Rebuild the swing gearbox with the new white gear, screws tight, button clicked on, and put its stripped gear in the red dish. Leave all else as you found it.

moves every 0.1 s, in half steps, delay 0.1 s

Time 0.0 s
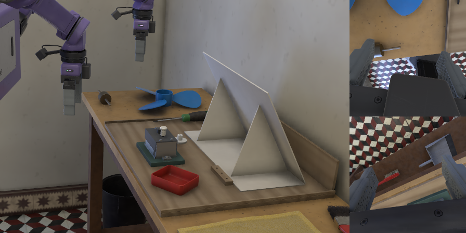C520 R437631609500600500500500600094e405539540 L476619715500600500500500400094e400549748

hold
L486494501
L464486500
L434474501
L410466500e428514545
L406466502e430534555
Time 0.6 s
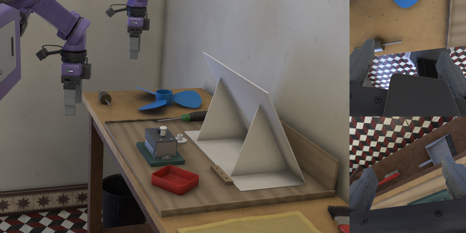C520 R437631609500600500500500600094e405539540 L469616715500600500500500400094e395549750

L420472502e446546552
L450482502e469536533
hold
hold
L498498498
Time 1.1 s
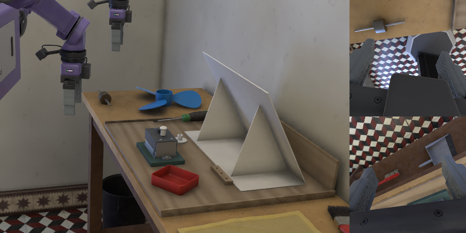C520 R437631609500600500500500600094e405539540 L456611715501600500500500400094e384556759

hold
hold
hold
B500500498
B500500492
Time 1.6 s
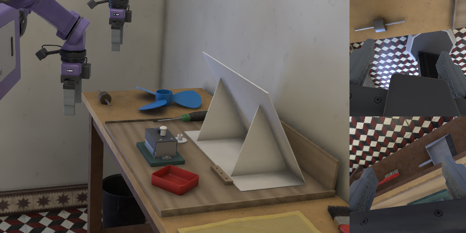C520 R437631609500600500500500600094e404539540 L456611715500600500500500400094e384556759

B500500483
B500500473
R500500498 L502500498 B500500464
B500500456
R500500498 L502500498 B500500449
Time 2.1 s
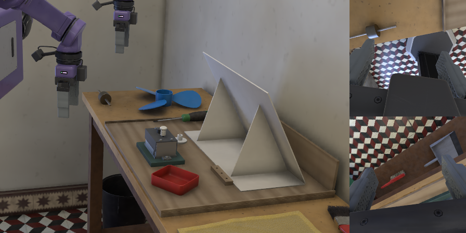C520 R434631601500600500509500600094e395539536 L463611705500600500490500400094e396555755

B500500442
R498500498 L500500498 B500500435
B500500428
B500500423
R499500498 B500500419
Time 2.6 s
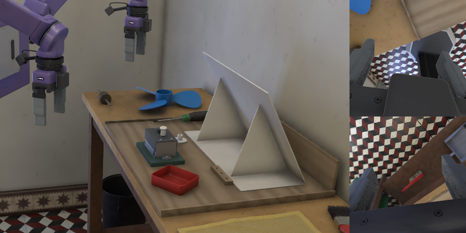C520 R425631585500600500529500596094e377539530 L475611681500600500471500404094e416555746

L499498498 B500500415
B500500412
B500500410
L499500498 B500500409
B500500409
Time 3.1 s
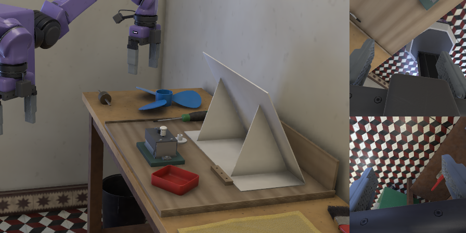C520 R406631565500600500556500583094e344539527 L482611643500600500444500417094e445555722

B500500409
B500500411
B500500413
B500500418
B500500422
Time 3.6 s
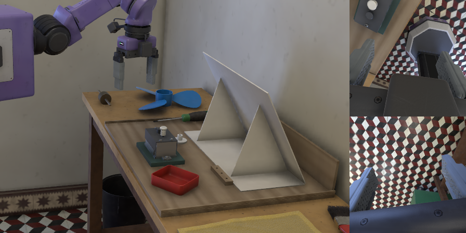C520 R382631552500600500578500562094e311539535 L478611603500600500421500438094e467555690

B500500427
B500500432
B500500439
L501500503 B500500447
B500500455
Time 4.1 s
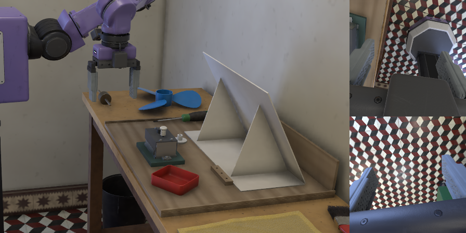C520 R361631547500600500591500542094e288539548 L466611574500600500409500458094e476555660

R502498501 B500500463
B500500471
B500500479
B500500489
R502500501 L501500502 B503500496
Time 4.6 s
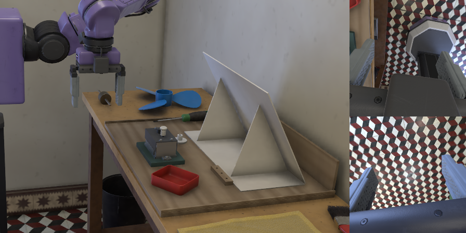C520 R352631547500600500595500532094e277539556 L459611562500600500405500469094e478555645

B512500500
B526500501
B540500501
B552500501
B560500500
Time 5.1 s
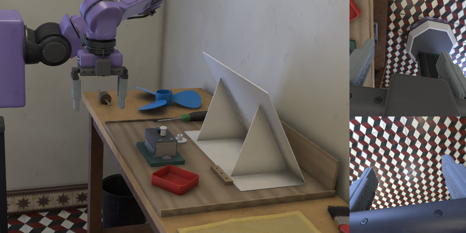C520 R355630537500600499595500532094e280539549 L462611553500600499405500469094e481555636

B566500500
B568500500
B568500501
B563500501
B556500500
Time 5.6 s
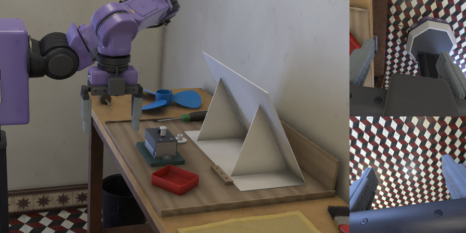C520 R367631502500600500595500532094e292539512 L474611518500600500405500469094e493555600

B545500500
B533500500
B518500500
B506500502
B501500506
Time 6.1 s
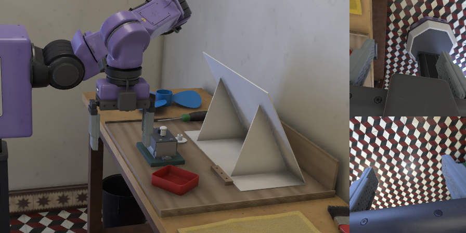C520 R372631488500600500595500532094e297539498 L479612504500600500405500469094e498555586

B501500514
B504500522
L503502497 B505500530
R503502497 B507500537
B508500544
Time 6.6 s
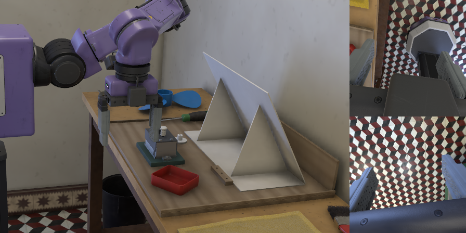C520 R378631488500600500593500538094e301539494 L484611510500600500407500462094e497555592

L500498504 B509500550
B510501557
B511501563
R502500501 B512501569
B512501572
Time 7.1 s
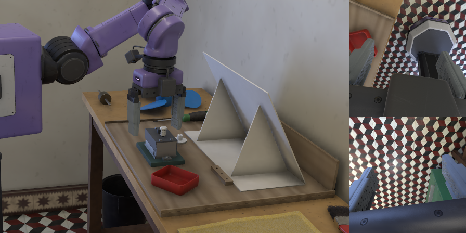C520 R397631486500600500584500555094e320539478 L496611529500600500416500446094e495556610

L501500503 B513501577
B514501581
B515501586
B516501588
B516501590
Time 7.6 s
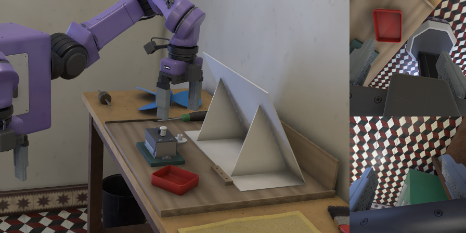C520 R424631491500600500565500576094e351539462 L508611559500600500434500425094e485556636

B516502592
R500500500 B516502593
B516502593
B516502591
R500500500 B516502591
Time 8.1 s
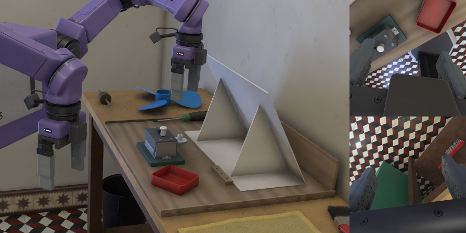C520 R453631505500600500538500592094e392539455 L511611596500600500461500408094e465556662

B516502588
B515502586
B514502583
B514501580
B513501575
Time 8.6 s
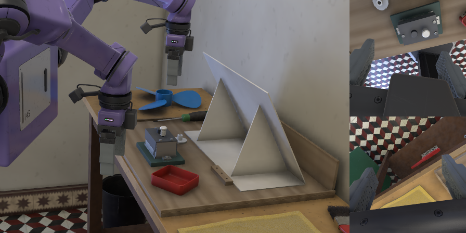C520 R475631526500600500509500600094e433539460 L504611630500600500490500400094e439556679

B512501571
B511501567
B511501561
B510501554
L500500498 B508501547
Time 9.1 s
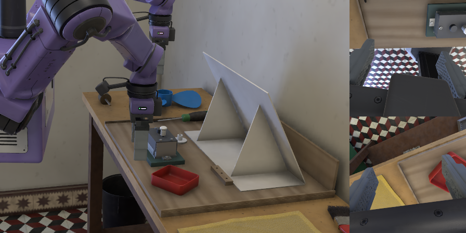C520 R487631546500600500486500599094e462539473 L491611654500600500514500401094e415556687

R500500498 B507501541
B505501534
L500498498 B504501527
B503501519
B502501512
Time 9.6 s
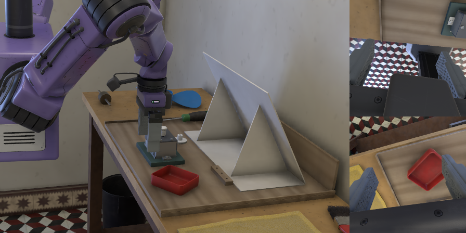C520 R491631557500600500474500597094e476539483 L482611665500600500526500403094e402556689

R500500498 L502500498
hold
hold
hold
hold
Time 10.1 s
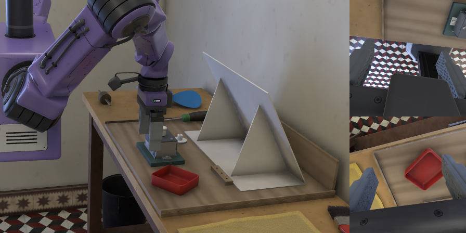C520 R492631558500600500473500596094e479539484 L481611666500600500527500404094e400555689

R503500523500482500460 L506514485491518496490e504534519 B500500500
R507500549500460500460 L512528468481540492500e508568535
R513502585500430500460 L520548447469566483500e508596545
R519504611500410500488 L525560438463584475500
R523504631500394500500 L529568429459594464500
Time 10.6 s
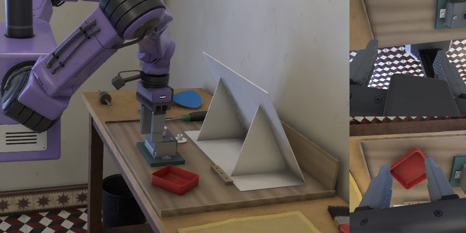C520 R493631568500600500448500586046e483540490 L483616660505599488501488401084e401564693

R522504636500388500500e564556611 L528568422461596456500
R521502638502384500500e558566614 L529566418463594448500
R521502638502384500500e548572612 L527564418464590442500
R522502634502388500500e534572611 L529564420465586437500
R520504626502398500500e521570605 L527560426468578433500
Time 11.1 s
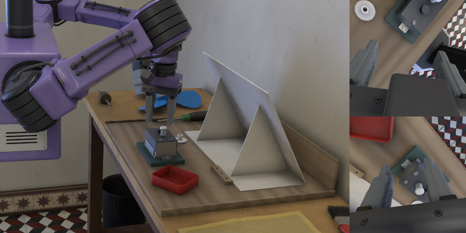C520 R497631597500600499402500518046e496552514 L490631643517587453431476432084e402579698

R515504602502418499500e509558586 L522550439475562441500
R512502573502440499500e502542562 L517534455482544453500
R507500539502464499500 L508520473490524471500
R505498515
L501502496499502496500
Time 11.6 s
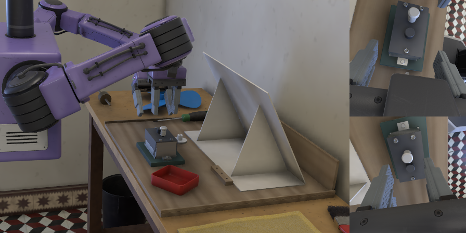C520 R500632615499600499406499467046e498564532 L494640632523571434406499466084e404585699

hold
R500500500
R500504500500502500486 L500502498500500500492
R500520500 L504516484
R500538500500500500500 L509532469
R500556500 L512546456500502500500
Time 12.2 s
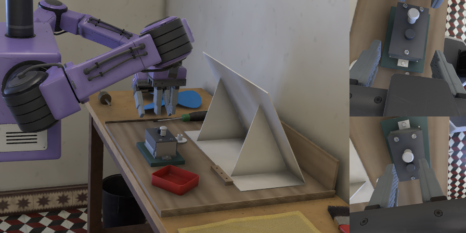C520 R500634615500600500406499467032e498565533 L494641631524571433406500466076e406584699

R500562498e511532505 L516550450
R500560498 L515548452
R498550500 L514542458
R498532500 L508528473
R498516500500500498468 L503514488500500500460
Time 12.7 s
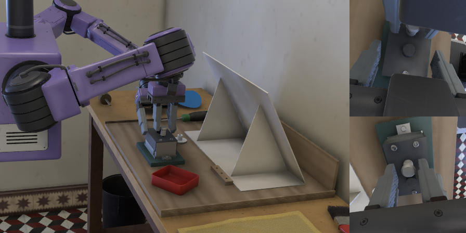C520 R500646615500600500406500466032e500571534 L498652621523571433406500467076e417583697

L500502498500500500460
L500498502500500500460
L500504500500500500490
L500504500500500500490
L500504500500500500490
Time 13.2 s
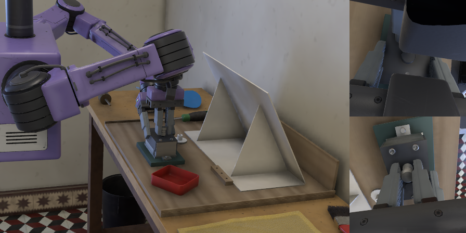C520 R500647615500600500406500466018e500571534 L498652620523571433406500467063e418583697

hold
L500506500
R500498500 L500510500
R500492500
R500486500
R502480500500500502500
R502472500
R502472500
R502474500 L500510500500498500517
